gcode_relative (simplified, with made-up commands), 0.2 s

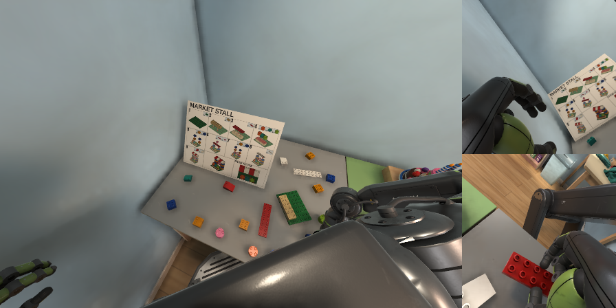R 50 -315 47, 0 1 -100, -81 58 1, 16, tips 17 26 106, 17 68 108, 6 45 63, -10 42 56, -22 41 51. L 198 302 271, 55 -54 -64, -45 46 -77, 42, tips 15 -18 124, 24 -76 126, 6 -75 125, -10 -40 66, -21 -39 59. Base. Head -19 51. Camera 90 -24 637, 60 -21 -77, -32 -95 0

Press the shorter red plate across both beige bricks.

T1 G91 G1 X37.4 Y0.9 Z6.7 A0.0 B0.2 C-12.4 S0.5
T1 M100 (ring) 0.4 1.7 -0.7
T1 M100 (little) -0.4 1.0 0.2
